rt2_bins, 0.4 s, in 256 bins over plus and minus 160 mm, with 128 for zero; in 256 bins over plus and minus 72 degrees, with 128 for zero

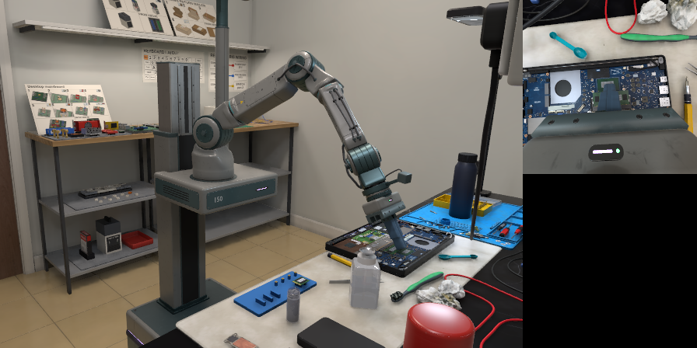R 748 34 32, 52 1 -85, 1 -100 -1, 0. Base. Camera 1150 -848 409, -69 69 -23, 70 71 2

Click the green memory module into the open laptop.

0 128 128 125 128 128 128 254 128 128 128
